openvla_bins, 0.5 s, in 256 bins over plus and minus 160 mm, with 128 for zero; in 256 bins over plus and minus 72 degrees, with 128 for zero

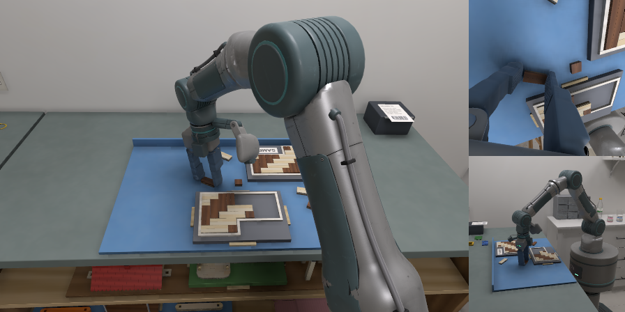R -49 62 845, 15 83 53, 88 14 -46, 43. Base. Camera 597, 4 -79 -61

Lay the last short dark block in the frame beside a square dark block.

128 129 128 128 128 127 105 128 128 128
